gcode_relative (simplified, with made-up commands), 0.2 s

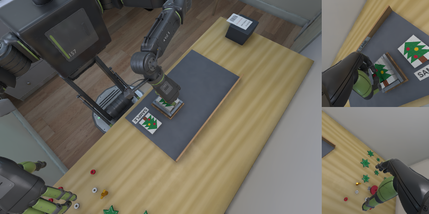R 479 -336 273, 0 0 -100, 100 0 0, 96, tips 15 -12 123, 21 106 124, 4 106 125, -13 107 122, -28 104 102. L 481 76 87, -24 25 -94, -97 -1 25, 4, tips 18 -33 107, 18 -59 109, 7 -45 63, -10 -42 56, -22 -42 51. Base. Camera 673 -151 672, -28 28 -92, 77 64 -4

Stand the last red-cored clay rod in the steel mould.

T1 G91 G1 X-0.1 Y0.0 Z0.0
T2 G91 G1 X-3.3 Y3.4 Z-2.1 A-5.4 B-5.0 C0.2 S0.0
